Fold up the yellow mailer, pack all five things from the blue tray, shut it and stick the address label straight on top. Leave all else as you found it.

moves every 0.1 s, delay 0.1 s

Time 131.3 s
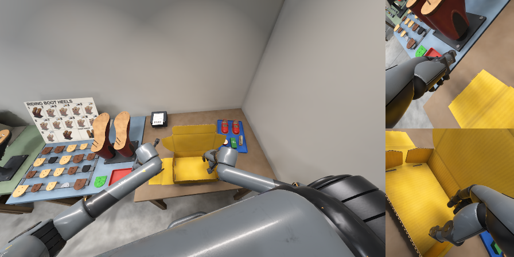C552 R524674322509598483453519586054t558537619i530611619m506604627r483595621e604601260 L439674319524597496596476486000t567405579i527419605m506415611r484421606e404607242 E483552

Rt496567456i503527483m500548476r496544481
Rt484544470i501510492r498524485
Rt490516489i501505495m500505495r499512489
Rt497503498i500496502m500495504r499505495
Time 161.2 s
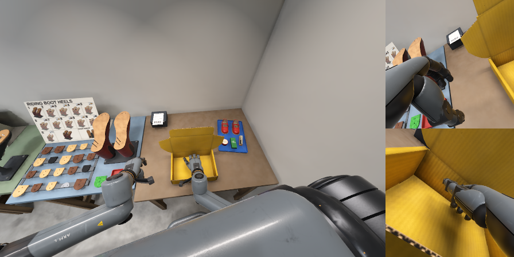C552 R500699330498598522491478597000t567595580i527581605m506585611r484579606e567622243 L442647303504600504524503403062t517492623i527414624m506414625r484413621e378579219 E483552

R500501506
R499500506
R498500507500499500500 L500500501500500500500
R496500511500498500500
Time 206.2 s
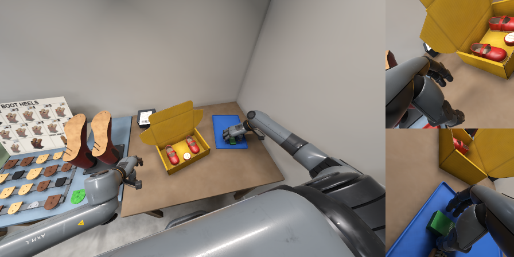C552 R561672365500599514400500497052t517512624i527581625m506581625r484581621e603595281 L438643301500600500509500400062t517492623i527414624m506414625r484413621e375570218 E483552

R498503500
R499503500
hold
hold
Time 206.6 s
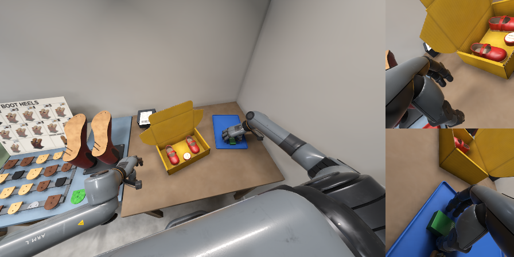C552 R560672365500599514400500497052t517512624i527581625m506581625r484581621e602595281 L438643301500600500509500400062t517492623i527414624m506414625r484413621e375570218 E483552

Ri500499500
hold
Rt500505500i500495500m500495500r500495500
hold
Ri500495500m500495500r500495500
Rt500504500i499495500m500494500r500495500
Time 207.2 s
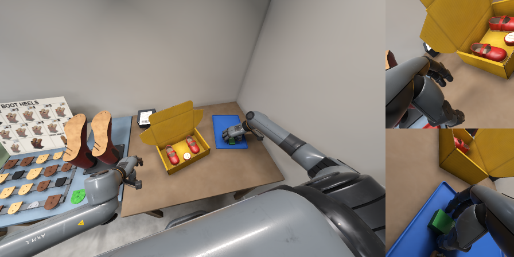C552 R560672365500599514400500497045t517516624i526578625m506576625r485577621e602595281 L438643301500600500509500400062t517492623i527414624m506414625r484413621e375570218 E483552

Rt500504500i499494500m500494500r500495500
Rt500504500i499494500m500494500r500495500
Rt500505500i499494500m500494500r500494500
Rt500500499i499494500m500499500r500495500
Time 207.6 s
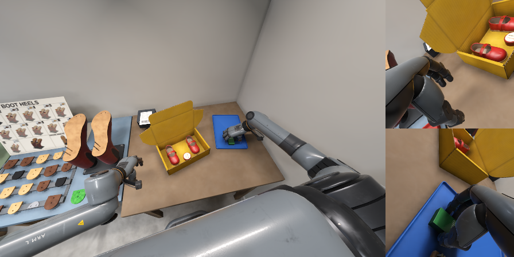C552 R560672365500599514400500497034t517520624i526571625m506570625r485570621e602595281 L438643301500600500509500400062t517492623i527414624m506414625r484413621e375570218 E483552

Ri499493499r500494500
Rt500503499i500498499m500498499r501494500
Rt501511499i500497499m500496499r500499500
Rt501518498i500495499m500495499r500498499
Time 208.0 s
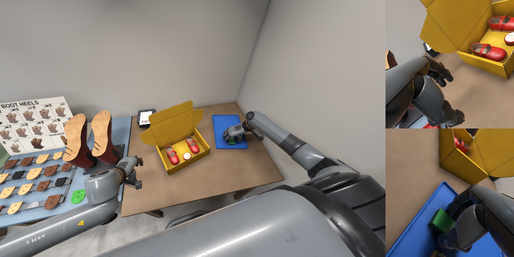C552 R560672365500599514400500497033t517519623i525568625m506568625r486566622e602595281 L438643301500600500509500400062t517492623i527414624m506414625r484413621e375570218 E483552

Rt501520496i499492498m500495498r500497499
Rt501518496r500497499
R500498500i499491498
R500493500
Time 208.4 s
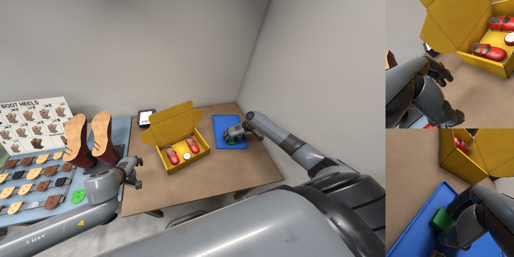C552 R560672365500599514400500497031t517521624i525569625m506568624r486566621e603595281 L438643301500600500509500400062t517492623i527414624m506414625r484413621e375570218 E483552

R500485500
R500476499
R500467500
R499461501
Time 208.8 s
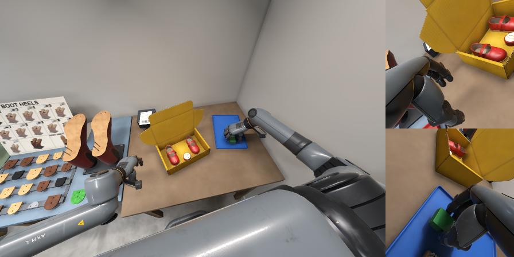C552 R560664365500599514400500497031t517521624i525569625m506568624r486567621e605593280 L438643301500600500509500400062t517492623i527414624m506414625r484413621e375570218 E483552

R500469500e511485499
R500486500
hold
hold
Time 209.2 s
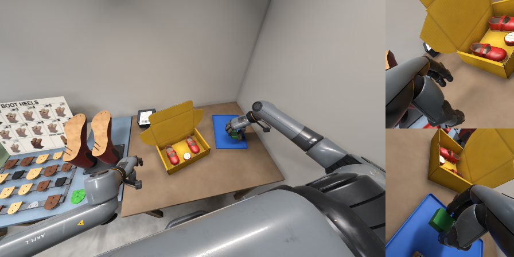C552 R560654365500599514400500497031t517521624i525569625m506568624r486567621e609587279 L438643301500600500509500400062t517492623i527414624m506414625r484413621e375570218 E483552

R500500500
R488497494500497500500
R466492482500491500500
R450490475500487500500
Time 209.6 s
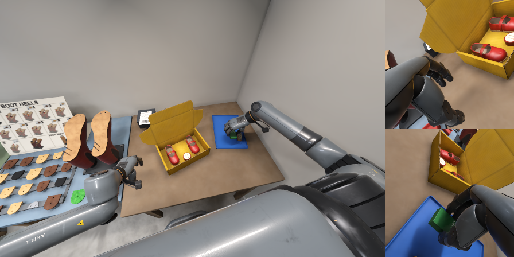C552 R553653361499599514400500491031t517521624i525569625m506568624r486567621e609587279 L438643301500600500509500400062t517492623i527414624m506414625r484413621e374570218 E483552

R445490475500486500500
R444491477500486500500
R445493479500486501500
R445495480500487501500
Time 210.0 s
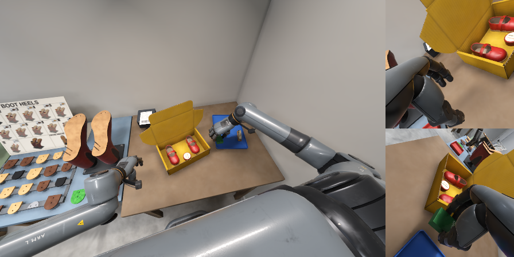C552 R529649351496599513405500470031t517521624i525569625m506568624r486567621e605591284 L438643301500600500509500400062t517492623i527414624m506414625r484413621e375570218 E483552

R446497481500488500500
R449498483500491500500
R457499487
R463500490500499501500
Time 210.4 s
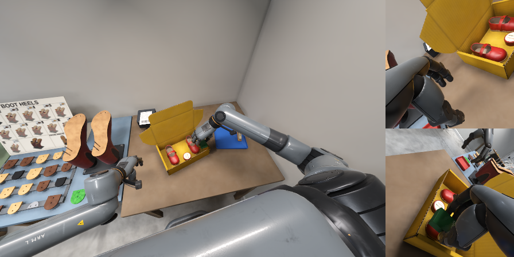C552 R509648344495599513409501458031t517521624i525569625m506568624r486567621e598595289 L438643301500600500509500400062t517492623i527414624m506414625r484413621e375570218 E483552

R465500492t500517496
R463500495
R458501500
R461513509
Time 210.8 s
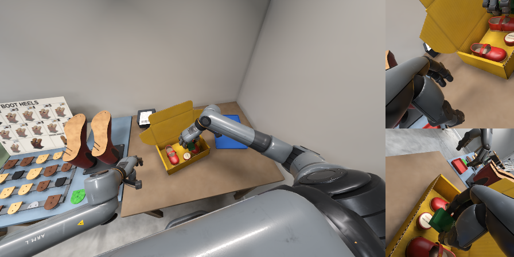C552 R493648341494599513409500458031t517521624i525569625m506568624r486567621e588599294 L438643301500600500509500400062t517492623i527414624m506414625r484413621e375570218 E483552

R471533520
R484542520
R495539510
R501531502
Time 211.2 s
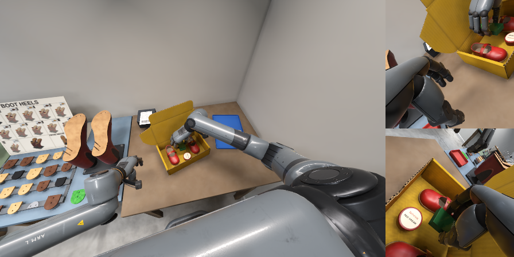C552 R482664348495599512409500458031t517521624i525569625m506568624r486567621e573604299 L438643301500600500509500400062t517492623i527414624m506414625r484413621e375570218 E483552

R502523499
R501516500
R500511500
R500507500
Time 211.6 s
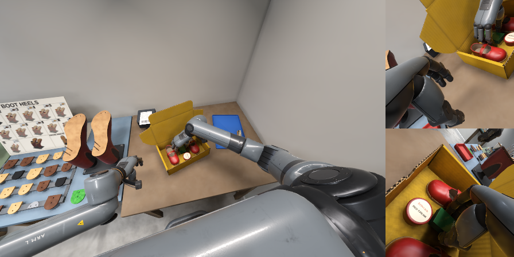C552 R482671348494599513409500458031t517521624i525569625m506568624r486567621e571605299 L438643301500600500509500400062t517492623i527414624m506414625r484413621e375570218 E483552

hold
hold
hold
hold
R500499500t500513498i500494499m500496499
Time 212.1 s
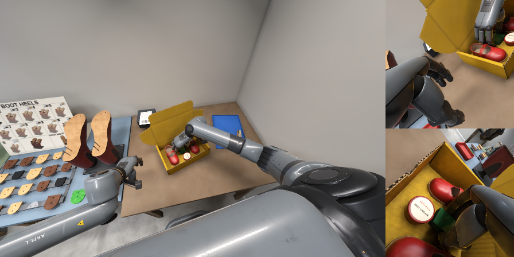C552 R482672348494599513409500458031t517521624i525569625m506568624r486567621e571606298 L438643301500600500509500400062t517492623i527414624m506414625r484413621e375570218 E483552

Rt500504500i500498500m500499500r500499500
R501498500t500499500i500501500m500501500r500501500
R501495500t500499500i500501500m500501500r500502500
R500488500t500499500i500502500m500502500r500502500
R500479500t500499500i500503500m500503500r500503500
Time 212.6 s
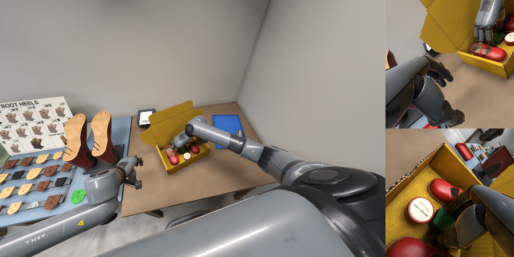C552 R482670348494599513409500458035t517519624i526570625m506569625r486568621e572605298 L438643301500600500509500400062t517492623i527414624m506414625r484413621e375570218 E483552

R501469499t500495500i501507500m500507500r499507500
R503462497i501507500m500507500r499509500
R511466493t500498500
R519474488
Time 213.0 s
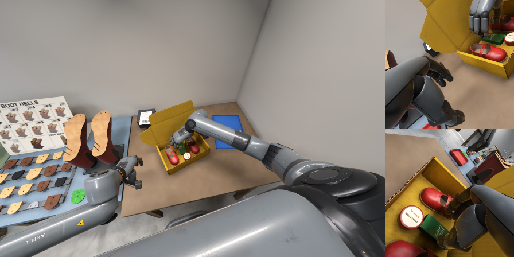C552 R483656347494599513409500458046t516515624i526577625m506577625r485576622e578602299 L438643301500600500509500400062t517492623i527414624m506414625r484413621e375570218 E483552

R523478486
R527480488
R543489496
R559499507499501500500
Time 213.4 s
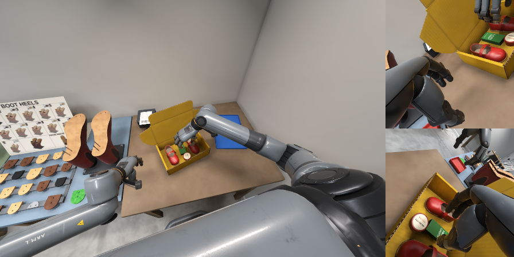C552 R492648342494599513409500458046t517515624i526578625m506578625r485578622e587600295 L438643301500600500509500400062t517492623i527414624m506414625r484413621e375570218 E483552

R565504514500504500500
R566505519502508500500
R564505521504513500500
R562505522504517500500
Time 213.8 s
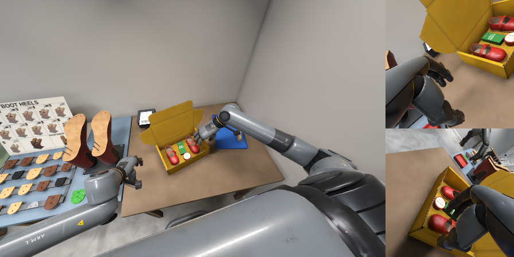C552 R519648347494599515407500464046t517515624i526578625m506578625r485578622e602592286 L438643301500600500509500400062t517492623i527414624m506414625r484413621e375570218 E483552

R562506523505518500500
R562506524505518500500
R561507525505518500500
R561507527505518500500
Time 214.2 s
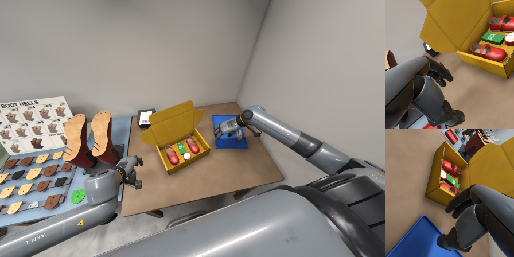C552 R547651358498597523401501490046t517515624i526578625m506578625r485578622e611587275 L438643301500600500509500400062t517492623i527414624m506414625r484413621e375570218 E483552

R560508529505518500500
R556508528505516499500
R534505518503510499500
R511501507
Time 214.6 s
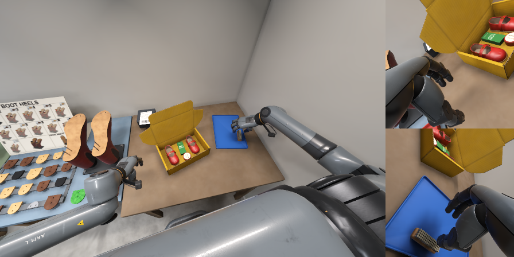C552 R573654370505596529401500516046t517515624i526578625m506578625r485578622e613586271 L438643301500600500509500400062t517492623i527414624m506414625r484413621e375570218 E483552

R500499501
hold
hold
hold
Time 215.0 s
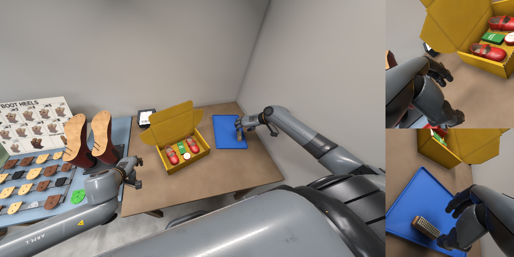C552 R576654372506595530402500519046t517515624i526578625m506578625r485578622e613586271 L438643301500600500509500400062t517492623i527414624m506414625r484413621e375570218 E483552

R497513500500498500500t500501500i500498500m500499500r500499499
R495525500500496500500
R496530501
R498528501501499500500
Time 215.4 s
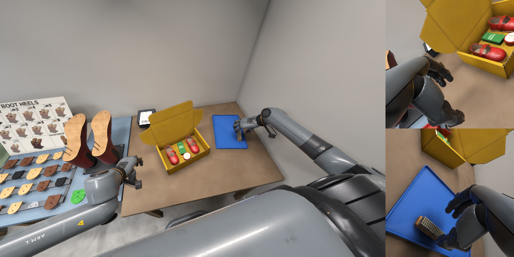C552 R575661372505595530401500516044t517516624i526577625m506577625r485577621e609591273 L438643301500600500509500400062t517492623i527414624m506414625r484413621e375570218 E483552

R499524499
R500517499
R500510499
R499505500
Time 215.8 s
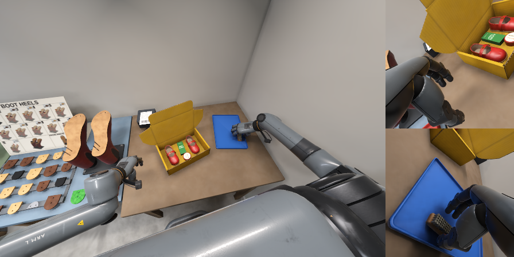C552 R575670372505595531401500515044t517516624i526577625m506577625r485577621e607594274 L438643301500600500509500400062t517492623i527414624m506414625r484413621e375570218 E483552

R499503501
R499503500
hold
Ri500501500
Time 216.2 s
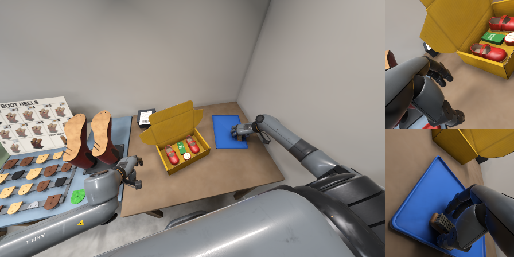C552 R574672373505595531401500515044t517516624i526576625m506577625r485577621e606595275 L438643301500600500509500400062t517492623i527414624m506414625r484413621e375570218 E483552

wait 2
Rt500506500i500495500m500494500r500496500
hold
Rt500506500i499494500m500494500r500496500
Rt500505500i499494500m500494500r500496500
Rt500505500i499494500m500494500r500496500
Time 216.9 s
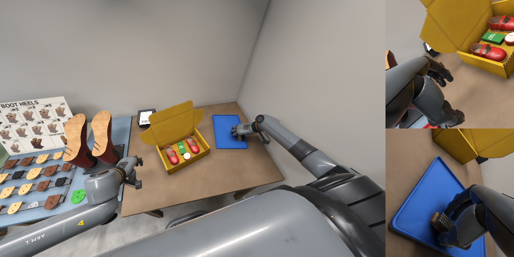C552 R574672373505595531401500516034t517521624i526572625m506571625r485574621e606595274 L438643301500600500509500400062t517492623i527414624m506414625r484413621e375570218 E483552

Rt500506500i499494500m500494500r500496500
Rt500505500i499493500m500494500r500496500
Rt500505500i499493500m500494500r500496500
Rt500502499i500497499m500499499r500495500
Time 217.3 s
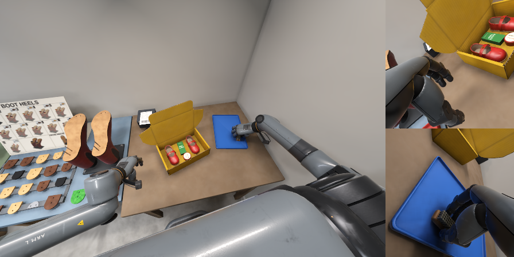C552 R574672373505595531401500515021t517527624i525565625m506563625r486568621e606595275 L438643301500600500509500400062t517492623i527414624m506414625r484413621e375570218 E483552

Rt501508497i500496498m500498498r501491500
Rt502515496i500493497m500497498r501492500
Rt502518495i499491497m500495498
R500498500i499490497r500498499
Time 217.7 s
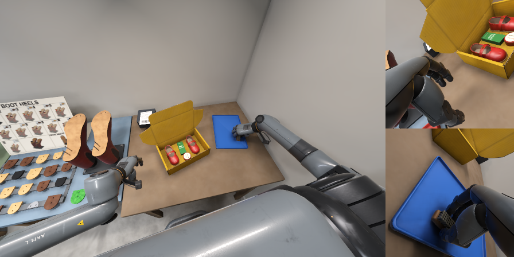C552 R574672372505595531401500515019t517528623i525564625m506563624r486560621e606595274 L438643301500600500509500400062t517492623i527414624m506414625r484413621e375570218 E483552

R500494500r500498499
R500485501t501511497i499493498m500498499
R500475500r500499500
R500467500m500498500
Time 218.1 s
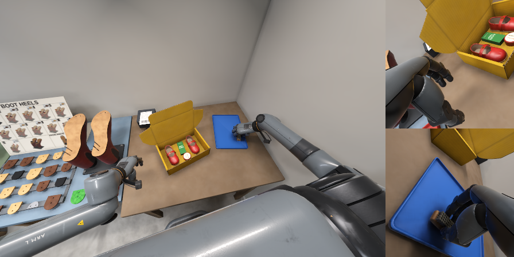C552 R574667372505595531401500516015t517531623i525564624m506562624r486559620e608592273 L438643301500600500509500400062t517492623i527414624m506414625r484413621e375570218 E483552

R500462500
R499469500i499493498m500497499
R499485501r500499500
hold
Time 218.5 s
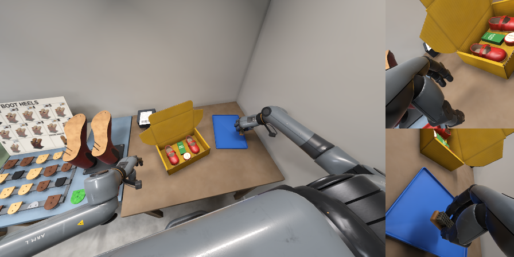C552 R574654373505595531401500515015t516531623i525564624m506562624r486559621e612587272 L438643301500600500509500400062t517492623i527414624m506414625r484413621e375570218 E483552

hold
hold
R478496487500493500500
R455492475500487500500
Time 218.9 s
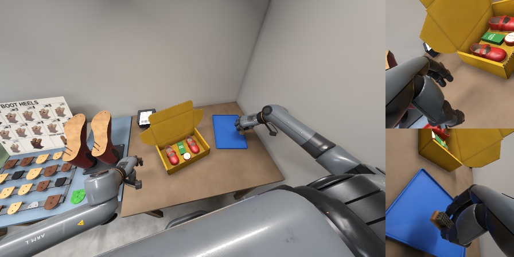C552 R574654373505595531401500515015t516531623i525563624m506561624r486558621e612587272 L438643301500600500509500400062t517492623i527414624m506414625r484413621e375570218 E483552

R447492472500485500500r500499500e502497498
R446493474500485500500
R446493476499485500500
R447494477499485501500
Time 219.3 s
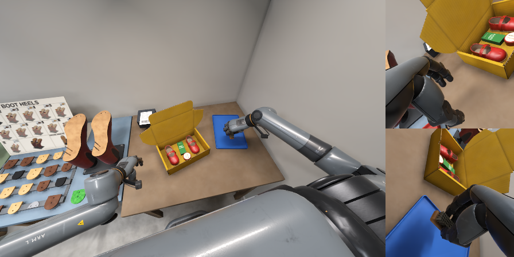C552 R553651361499595531400501494015t516531623i525563624m506561624r486558621e613587272 L438643301500600500509500400062t517492623i527414624m506414625r484413621e375570218 E483552

R447496478500485501500
R446496479500485501500r500499499
R446496480500485500500
R445498481500486500500r500499500
